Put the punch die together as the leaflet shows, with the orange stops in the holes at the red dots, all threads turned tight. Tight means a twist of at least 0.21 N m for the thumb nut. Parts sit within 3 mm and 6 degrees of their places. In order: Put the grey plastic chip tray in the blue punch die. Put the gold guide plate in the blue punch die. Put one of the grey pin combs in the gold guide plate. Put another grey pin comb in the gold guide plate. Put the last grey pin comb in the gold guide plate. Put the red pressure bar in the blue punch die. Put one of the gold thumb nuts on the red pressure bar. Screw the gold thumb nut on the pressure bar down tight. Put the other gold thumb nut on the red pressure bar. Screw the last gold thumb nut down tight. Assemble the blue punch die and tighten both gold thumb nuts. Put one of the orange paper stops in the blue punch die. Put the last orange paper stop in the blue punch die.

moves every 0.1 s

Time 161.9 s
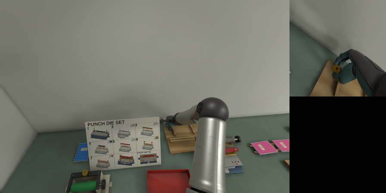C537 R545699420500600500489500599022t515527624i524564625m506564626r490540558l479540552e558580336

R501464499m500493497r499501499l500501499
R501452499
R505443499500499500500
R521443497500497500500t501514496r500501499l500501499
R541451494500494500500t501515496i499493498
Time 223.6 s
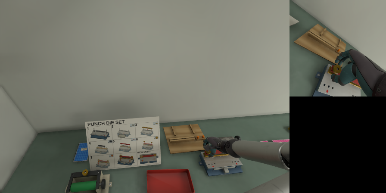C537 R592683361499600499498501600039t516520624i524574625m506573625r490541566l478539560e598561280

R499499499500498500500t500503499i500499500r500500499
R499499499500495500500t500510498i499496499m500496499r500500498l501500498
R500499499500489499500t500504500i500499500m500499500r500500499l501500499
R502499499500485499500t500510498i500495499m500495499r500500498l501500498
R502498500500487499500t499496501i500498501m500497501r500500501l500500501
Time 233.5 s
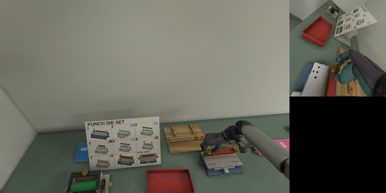C537 R592682361500600499401500515022t515527624i524563625m506565625r491540565l479539559e618602278

R499499499500501500500t502524492i498488496m500488496
R499499499500506500500t502527490i498486495m499486494r500500497l501500497e501500494
R499499499500512499500
R499499499500515499500t502528490i498485495m499485494r500500497l501500498
R499499500501517500500t503530489r499500497l500500498
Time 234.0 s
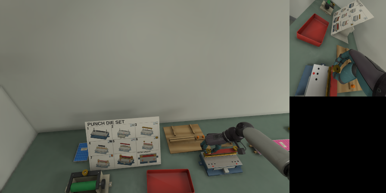C537 R592682361500600499404500528020t513528624i524561625m506564625r491540561l480539555e619601275

R500499500501517500500t506533486i497484494m499482492l500500498
R500499500501517500500t507537483i497483493m499480491r500500497l500500498
R500499500500517500500t509539482i496482493m499479490l500501498e500493486
R500499501500517500500r500501498
R500499501500514500500t512539482m497478489l500501499
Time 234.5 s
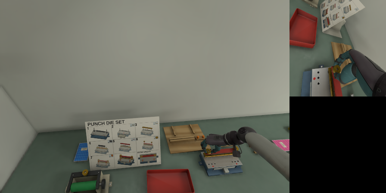C537 R592682361500600499414500551018t509529624i523560625m509565625r490540557l479540552e619598269

R501499501500511499500
R501499501500508499500t515539481r500501499l500501499
R502499502501507499500
R501499502501507500500t517539482r500501499l500501499
R501499502501507500500
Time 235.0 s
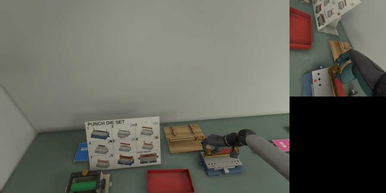C537 R592682361500600500420500560017t508530623i524560625m503564625r490541556l478542551e618596267

R501499502500507500500
R499500500500500500500t518538481i497483492r499502499
hold
hold
hold
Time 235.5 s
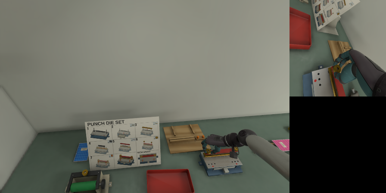C537 R592682360499600500420500560017t510530623i525559624m503564625r490543556l478542551e618596266

Rt517538481i495482492
R499499500500500500500t515533485i495484493m502481491
R499499500500497500500t507515496i498493498m501492497
R499499500501493499500t500499500i501500500m500501500
R499499500501493499500t500498500i501503500m500503500
Rt500496500i501505500m499504500
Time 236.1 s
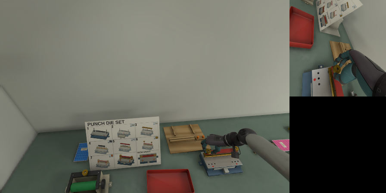C537 R592682360500600500416500554022t510527624i526562625m503567625r490543555l478542551e618597267

R499499500500498500500t502491500i501512500m501511500r500498504l500499503
R499498499t504491500i499513500m502508500
R499493499t504495500i498508500m503504500r500498507l501498506
R499487499t503499501m503499500r500500504l500499504
R504484500t501501501r500500503l500500503
